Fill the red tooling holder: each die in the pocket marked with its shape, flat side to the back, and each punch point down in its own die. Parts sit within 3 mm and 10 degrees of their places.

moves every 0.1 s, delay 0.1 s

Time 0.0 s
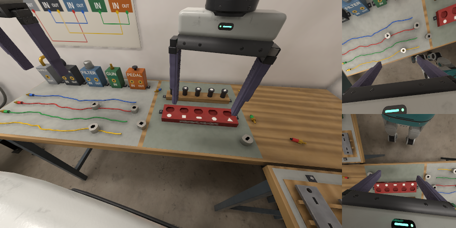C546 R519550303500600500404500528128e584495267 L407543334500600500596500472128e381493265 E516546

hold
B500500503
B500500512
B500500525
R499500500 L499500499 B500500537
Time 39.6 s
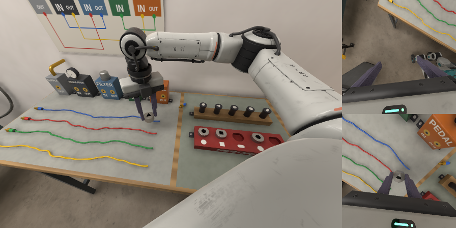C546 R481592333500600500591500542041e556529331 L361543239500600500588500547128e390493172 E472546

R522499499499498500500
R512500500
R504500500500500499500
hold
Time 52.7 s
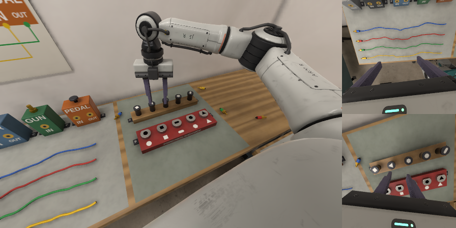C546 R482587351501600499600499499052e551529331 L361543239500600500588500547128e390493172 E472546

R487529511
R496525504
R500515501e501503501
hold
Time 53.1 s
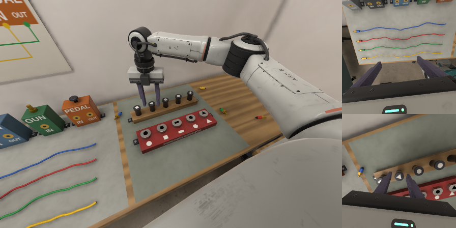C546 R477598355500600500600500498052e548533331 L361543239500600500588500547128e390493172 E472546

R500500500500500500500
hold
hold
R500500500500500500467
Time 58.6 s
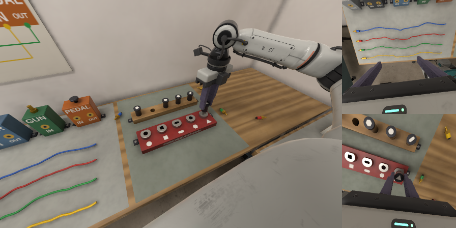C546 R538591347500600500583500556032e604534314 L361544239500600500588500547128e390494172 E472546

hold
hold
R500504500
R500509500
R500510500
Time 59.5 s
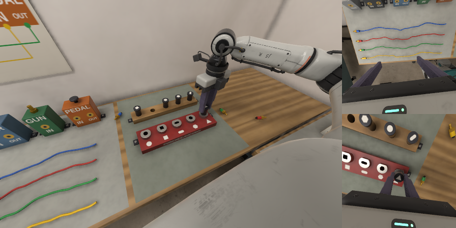C546 R538595347500600500583500556032e605536314 L361544239500600500588500547128e390494172 E472546

R500501500500500500520
hold
hold
hold
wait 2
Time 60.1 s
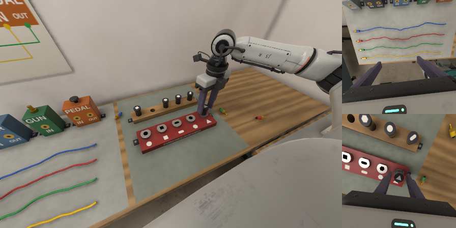C546 R538595347500600500583500556052e605536313 L361544239500600500588500547128e390494172 E472546

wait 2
R500489500
R499478502500501500500
R493479514500504500500e489491508
R487485528500507500500e480489514
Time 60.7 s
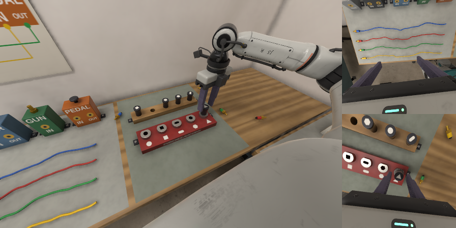C546 R537589348500600500584500555052e602533315 L361544239500600500588500547128e390494172 E472546

R484492537500509500500e473494518
R482498542500510500500e470497518
R481502543501510500500
R482505541501509500500
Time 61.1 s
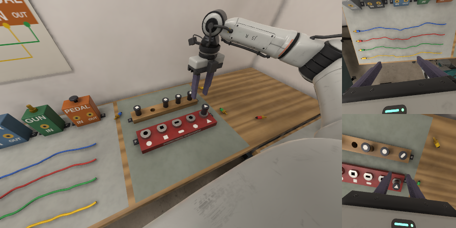C546 R530586365500600499591500542052e589530323 L361543239500600500588500547128e390493172 E472546

R487516531501507500500
R492526519501506500500
R497526509
R500521503
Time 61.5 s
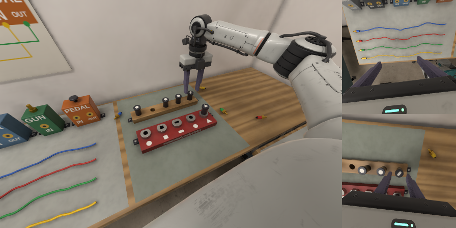C546 R525594376500600499595500532052e581533327 L361543239500600500588500547128e390493172 E472546

R500512500
R500504500
hold
hold
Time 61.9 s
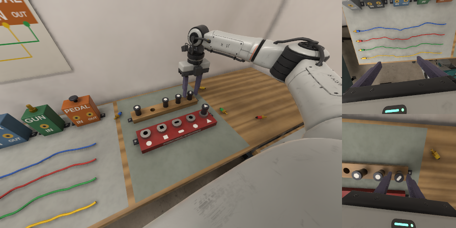C546 R525598376500600500595500533052e581534327 L361543239500600500588500547128e390493172 E472546

R500500500500500500467
hold
hold
hold
hold
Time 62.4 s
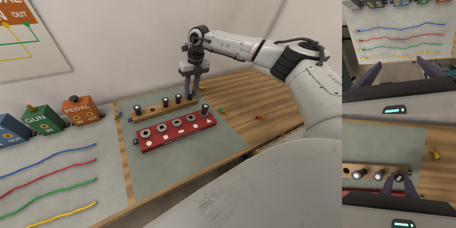C546 R525598376500600500595500532032e581534327 L361543239500600500588500547128e390493172 E472546

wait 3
R500489500
R499477499500502500500
R496469493500508500500
R493469485500515500500
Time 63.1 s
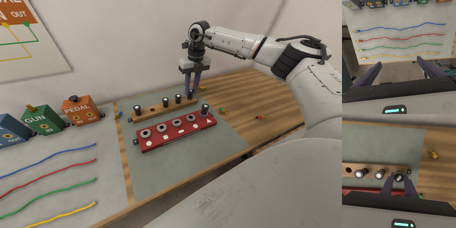C546 R525592376500600500596500529032e581531327 L361543239500600500588500547128e390493172 E472546

R490477476500518500500
R488488470500519500500
R486495467500519500500
R485498466499519500500
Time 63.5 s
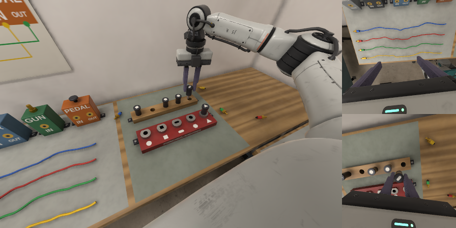C546 R519583363500600501600500499032e583529325 L361543239500600500588500547128e390493172 E472546

R485499466499518500500e501495499
R485499466499518500500
R485499466500519500500
R485499466500519500500
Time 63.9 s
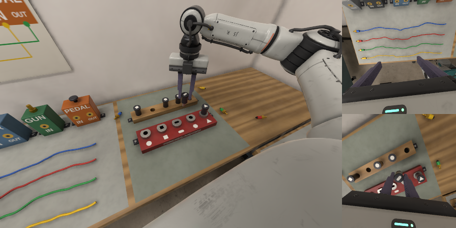C546 R513583350500600501597500474032e583528325 L361543239500600500588500547128e390493172 E472546

R485500466499519500500
R486503468499518500500
R489510476499516500500
R493515485499512500500
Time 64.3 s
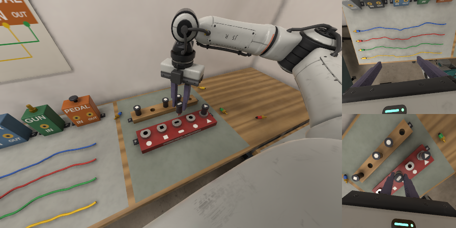C546 R507585335501600501586500448032e580528326 L361543239500600500588500547128e390493172 E472546

R498510493500506500500
R500502498500502501500
R500499500
hold
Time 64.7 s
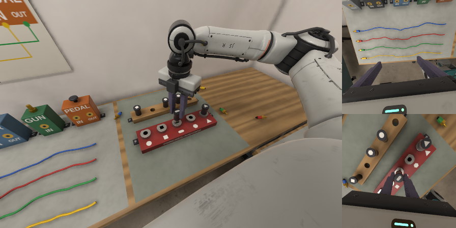C546 R506588333500600500581500441032e581529326 L361543239500600500588500547128e390493172 E472546

hold
R500501500
R501503500
R501504500
